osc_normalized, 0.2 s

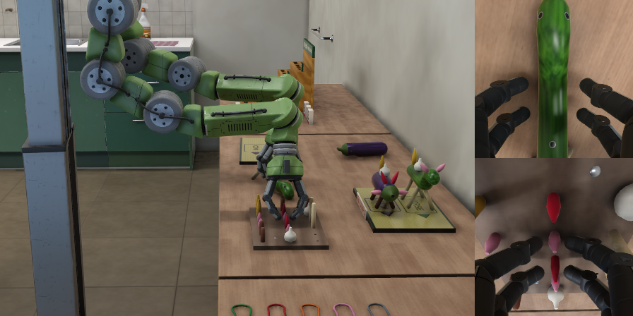R 490 -337 37, -4 -36 -93, 99 -12 0, 21, tips 19 -18 146, 18 19 146, -18 18 146, -18 -19 146. L 529 -37 47, -11 -6 -99, -98 -17 12, 53, tips 19 34 147, 18 -35 147, -18 -34 147, -18 34 147. Base. Camera 142 -1916 646, 14 95 -27, 99 -14 0

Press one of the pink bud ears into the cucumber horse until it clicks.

[0.000, 0.000, 0.000, 0.000, 0.000, 0.000, 0.66, 0.000, 0.000, 0.000, 0.000, 0.000, 0.000, 0.000, 0.000, 0.000, 0.000, 0.000, 0.000, 0.025, -0.164, -0.053, -0.281, -0.059, 0.040, 0.15, 0.000, 0.000, 0.000, 0.000, 0.000, 0.000, 0.000, 0.000, 0.000, 0.000, 0.000, 0.000, 0.000, 0.000, 0.000]
